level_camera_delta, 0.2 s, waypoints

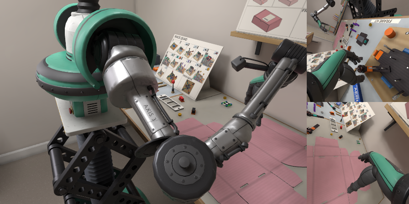R 295 310 523, 1 100 1, 19 -1 98, 96, tips 15 -12 123, 21 106 124, 4 106 125, -13 107 122, -28 104 102. L -137 435 1273, 31 95 5, -23 2 97, 44, tips 15 -17 125, 24 -76 125, 6 -76 125, -10 -40 66, -21 -39 60. Base. Camera 494, 0 47 88, 100 1 0

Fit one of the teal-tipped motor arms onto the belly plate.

R500500500t500500500i500500500 L499477500500500500499t500500500i500500500m500501500r500500499l500500500 B500500500
